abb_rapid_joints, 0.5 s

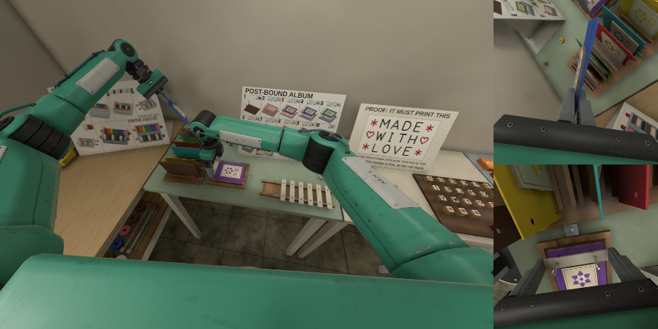R joints 75 -6 -86 70 -106 91 -8, 567 167 854, 0 -1 -100, 99 -11 0, 100. L joints 84 43 -69 56 106 -91 45, 753 356 1020, 5 -51 -86, -51 73 -46, 5. Torso joints 606. Camera 133 8 1392, 64 4 -77, 6 -100 0
T_ROB_R: MoveAbsJ [75.4,-6.3,-85.8,70.1,-106.2,90.9,-8.0], vmax, fine, tool0;
T_ROB_R: g_MoveTo 99.5;
T_ROB_L: MoveAbsJ [83.6,42.7,-69.1,55.5,105.7,-90.9,45.1], vmax, fine, tool0;
T_ROB_L: g_MoveTo 4.8;
Set_torso [605.9];

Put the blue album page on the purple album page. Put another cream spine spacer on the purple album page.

T_ROB_R: MoveAbsJ [74.0,-6.4,-87.0,69.5,-107.5,89.2,-8.2], vmax, fine, tool0;
T_ROB_R: g_MoveTo 110.0;
T_ROB_L: MoveAbsJ [83.0,39.3,-65.8,44.3,111.3,-100.9,23.0], vmax, fine, tool0;
T_ROB_L: g_MoveTo 0.0;
